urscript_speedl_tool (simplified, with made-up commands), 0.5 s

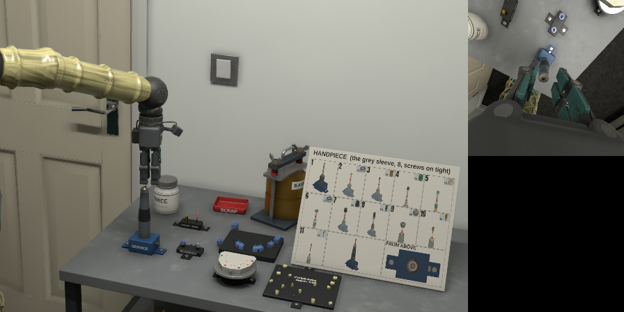R -195 667 1673, 0 100 -1, 1 -1 -100, 35. Base. Camera 896, 2 34 94, 100 -5 0

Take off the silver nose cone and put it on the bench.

speedl(in_tool([-0.001, -0.001, 0.010, 0.01, 0.00, 0.04]), a=5)
rq_move(176)
set_base([0.000, 0.000, 0.000])
